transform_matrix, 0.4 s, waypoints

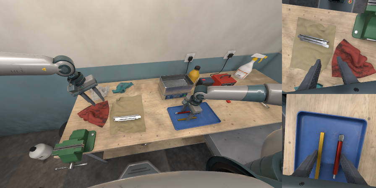R 449 -405 920, -1 1 -100, 100 1 -1, 69. L 524 203 1112, 0 -21 -98, -35 92 -20, 49. Base. Head -8 48. Camera 133 -12 1580, 66 -9 -75, -14 -99 0
right matrix: -0.007 1.000 -0.005 0.449 1.000 0.007 0.008 -0.405 0.008 -0.005 -1.000 0.920; gripper: 0.069
left matrix: -0.938 -0.347 0.001 0.524 -0.339 0.917 -0.210 0.203 0.072 -0.197 -0.978 1.112; gripper: 0.049
base: 0.000 0.000 0.000
head: -0.140 0.839

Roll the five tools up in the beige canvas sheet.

right matrix: -0.007 1.000 -0.006 0.449 1.000 0.007 0.009 -0.405 0.009 -0.006 -1.000 0.920; gripper: 0.060
